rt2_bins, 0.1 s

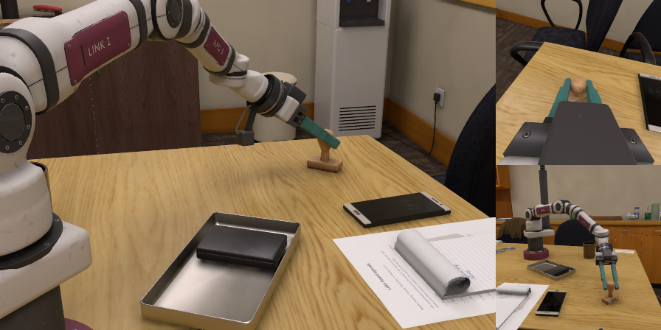R 698 41 58, 68 -40 -61, -50 -86 0, 29. Camera -250 -437 428, 77 53 -37, 56 -83 -1

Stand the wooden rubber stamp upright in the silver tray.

0 124 127 138 128 128 123 191
